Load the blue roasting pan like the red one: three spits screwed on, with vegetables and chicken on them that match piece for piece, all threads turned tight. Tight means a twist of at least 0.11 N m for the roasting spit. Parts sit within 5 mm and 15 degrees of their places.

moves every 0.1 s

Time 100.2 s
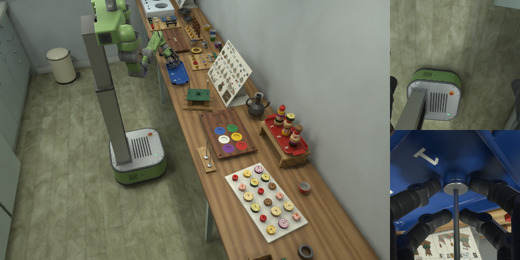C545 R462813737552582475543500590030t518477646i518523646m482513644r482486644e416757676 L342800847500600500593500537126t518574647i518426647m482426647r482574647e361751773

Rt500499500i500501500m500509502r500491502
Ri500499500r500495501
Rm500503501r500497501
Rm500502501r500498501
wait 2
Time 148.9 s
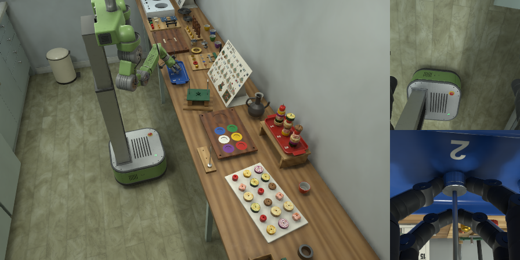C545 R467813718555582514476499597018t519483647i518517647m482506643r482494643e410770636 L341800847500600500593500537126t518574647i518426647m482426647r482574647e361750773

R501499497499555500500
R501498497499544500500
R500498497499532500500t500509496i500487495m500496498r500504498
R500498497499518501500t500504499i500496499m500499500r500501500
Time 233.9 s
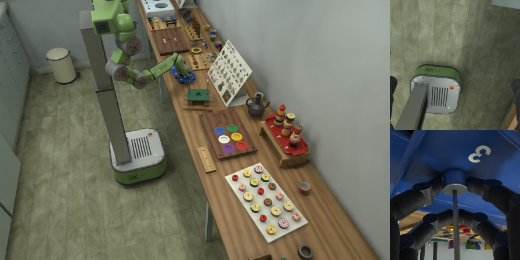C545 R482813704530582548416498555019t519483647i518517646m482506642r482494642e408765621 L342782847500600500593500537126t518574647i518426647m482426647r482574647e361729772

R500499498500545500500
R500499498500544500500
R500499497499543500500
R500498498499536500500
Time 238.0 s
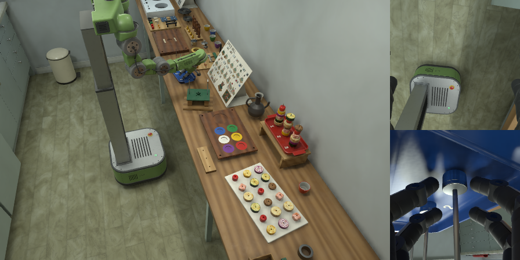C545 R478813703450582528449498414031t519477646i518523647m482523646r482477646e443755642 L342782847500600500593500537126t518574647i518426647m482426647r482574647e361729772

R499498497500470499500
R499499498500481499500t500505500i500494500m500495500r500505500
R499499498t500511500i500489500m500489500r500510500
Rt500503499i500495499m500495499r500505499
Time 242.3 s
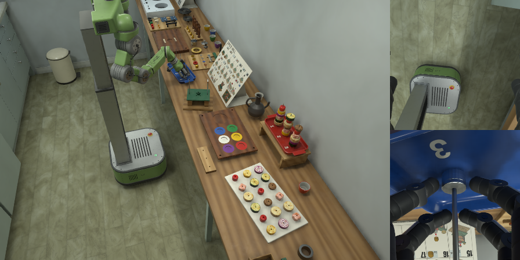C545 R483812702557582510484499599030t519477646i518523646m482513643r482488643e410762628 L342782847500600500593500537126t518574647i518426647m482426647r482574647e361729772

Rm500509503r500491503
R500500499500495500500m500507502r500494502
R500500499500486500500r500496501
R499500499500475501500m500503501
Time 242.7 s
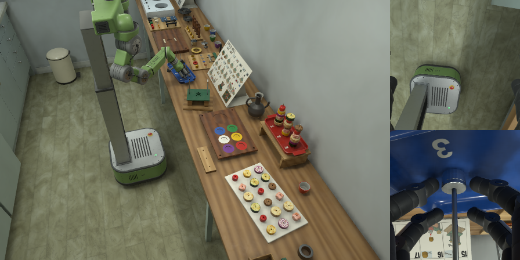C545 R483813702555582515475499597030t519477646i518523646m482522646r482479646e410762626 L342782847500600500593500537126t518574647i518426647m482426647r482574647e361729772

R499500500500464501500
R499500500501457500500
R499499501501455499500
R499499501500455499500
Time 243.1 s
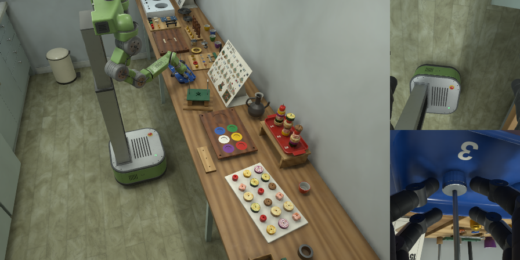C545 R482813704537582544425498566030t519477646i518523646m482523647r482477646e407763620 L341782846500600500593500537126t518574647i518426647m482426647r482574647e361729772

R498499501500455500500
R498500500500455500500
R498500500500455500500
R498499499500456500500
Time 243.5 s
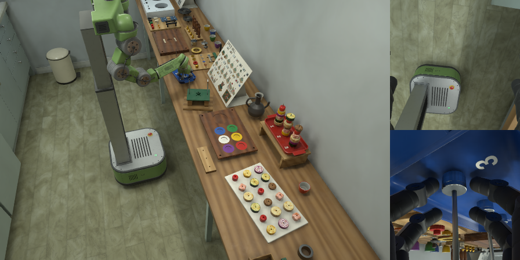C545 R481813704502582557400498506030t519477646i518523646m482523647r482477646e416763626 L342782847500600500593500537126t518574647i518426647m482426647r482574647e361729772

R498498499500456500500
R498499499500455500500
R498499499500455500500
R498500498500456500500
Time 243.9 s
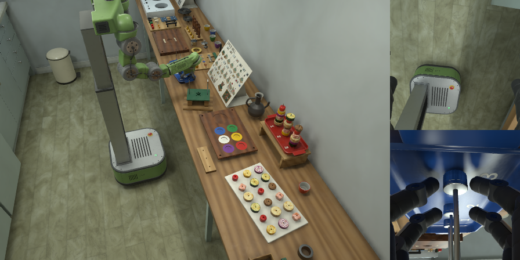C545 R479813704466582546418499442030t519477646i518523646m482523647r482477646e434758636 L342782847500600500593500537126t518574647i518426647m482426647r482574647e361729772

R498499497500456500500
R498498497499461500500
R499498498499470500500t500499501
R499499498500481500500t500504501i500495501m500494500r500504501
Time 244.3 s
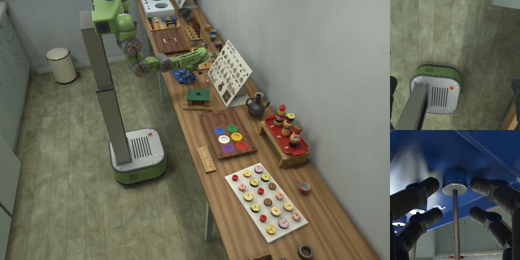C545 R478813703446582520462498407031t519477646i518523646m482523647r482477646e448750647 L342782847500600500593500537126t518574647i518426647m482426647r482574647e361729772

Rt500510500i500490500m500489500r500510500
R499499499500498499500t500503499i500496499m500495499r500504499
R499499499t500506498i500490497m500491497r500509497
Rt500510496i500485494m500487494r500513495
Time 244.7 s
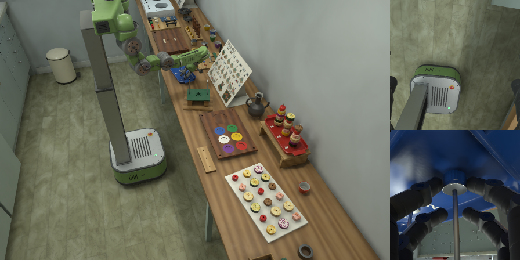C545 R478813702445582516470498405021t519481646i518518647m482515646r482485645e449750649 L342782847500600500593500537126t518574647i518426647m482426647r482574647e361729772

Rt500511496i500484494m500487495r500513495
Rt500512495i500483493m500490496r500510496
Rm500494498r500506498
Rt500512496
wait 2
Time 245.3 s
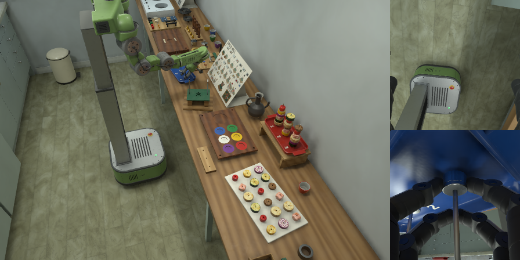C545 R478813703445582516469498405018t519483646i518517646m482506643r482493643e449750649 L342782847500600500593500537126t518574647i518426647m482426647r482574647e361729772

R500498499500510500500
R500499499500520500500
R500499499500531500500
R500499500500540500500
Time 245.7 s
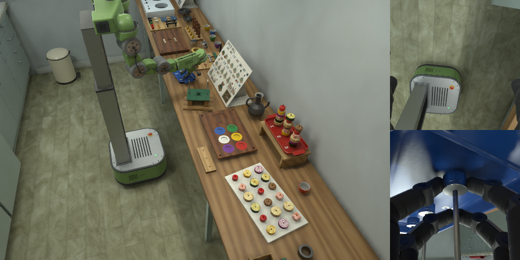C545 R478813704454582534438498421018t519483646i518517646m482506643r482493643e444753643 L342782847500600500593500537126t518574647i518426647m482426647r482574647e361729772

R500499500500543500500
R501499499500544500500
R501499499500544500500
R501499500500544500500
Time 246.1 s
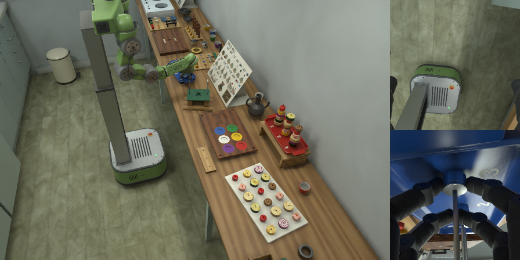C545 R480813704481582553405498468019t519483647i518517646m482506643r482493643e426761631 L342782847500600500593500537126t518574647i518426647m482426647r482574647e361729772

R501499499500544500500
R501499498500544500500
R501499498500544500500
R501499498500544500500
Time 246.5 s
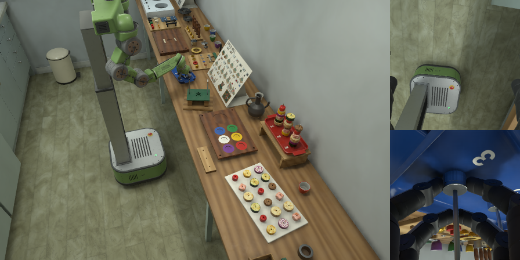C545 R482813704521583552409498541019t519483647i518517646m482506643r482493643e410763623 L342782847500600500593500537126t518574647i518426647m482426647r482574647e361729772

R500499498500544499500
R500499498500544499500
R500499498500544500500
R500499498500543500500
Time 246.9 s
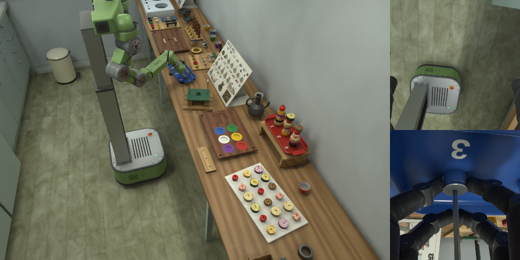C545 R483813703547582532446498584019t519483647i518517646m482506643r482493643e407762621 L342782847500600500593500537126t518574647i518426647m482426647r482574647e361729772

R500498498500535499500
R500498498500526500500
R499498498500514500500
R499498499
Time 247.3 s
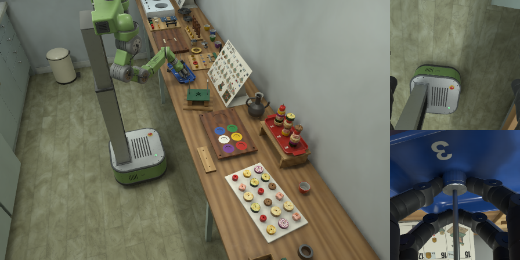C545 R483813702556582511482499598019t519483647i518517646m482506643r482493643e410761627 L342782847500600500593500537126t518574647i518426647m482426647r482574647e361729772

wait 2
Rt500509496i500487495m500496498r500504498
Rt500503499i500495499m500499500r500501500
Rt500499500i500501500m500501500r500499500
Rt500499500i500501500m500501500r500499500
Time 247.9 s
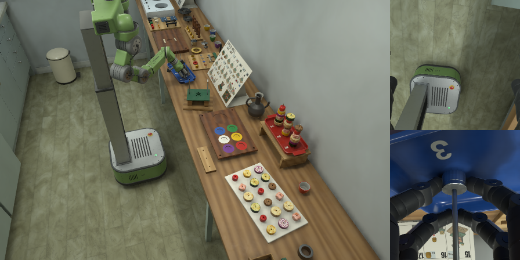C545 R483813702556582511482499598021t519481647i518518647m482507643r482493643e410761628 L342782847500600500593500537126t518574647i518426647m482426647r482574647e361729772

Rt500499500i500502500m500502500r500498500
Rt500499500i500502500m500502500r500498500
Rt500495500i500505500m500508501r500492501
Rt500495499m500512502r500489502
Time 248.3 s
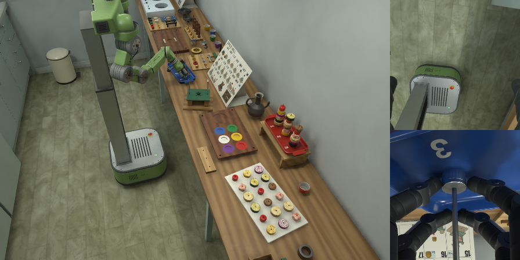C545 R483812702556582511482499598027t519478647i518521647m482510643r482489644e410761628 L342782847500600500593500537126t518574647i518426647m482426647r482574647e361729772

Rt499498500i500502500m500512503r500489503
Rm500508502r500492502
R500500498500499500500t500501500m500505502
R500500499500491500500m500503501
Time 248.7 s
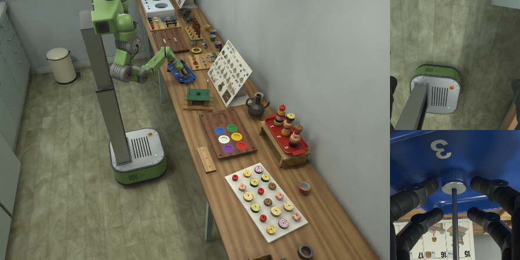C545 R483813702556582512482499598032t518476647i518523647m482522646r482478646e410761627 L342782847500600500593500537126t518574647i518426647m482426647r482574647e361729772

R499500500500481500500
R499500500500470501500r500499500
R499499500500461501500
R499499500501457500500
